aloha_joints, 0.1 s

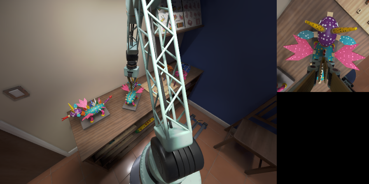R joints 23 37 116 7 33 -155, 632 -226 187, -7 10 -99, -81 -59 0, 5. Torso joints 220. Camera 44 159 833, 56 -45 -70, -63 -78 0
[0.395, 0.640, 2.031, 0.124, 0.577, -2.701, 0.03, 0.220]

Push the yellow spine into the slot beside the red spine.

[0.395, 0.640, 2.031, 0.123, 0.578, -2.701, 0.11, 0.220]
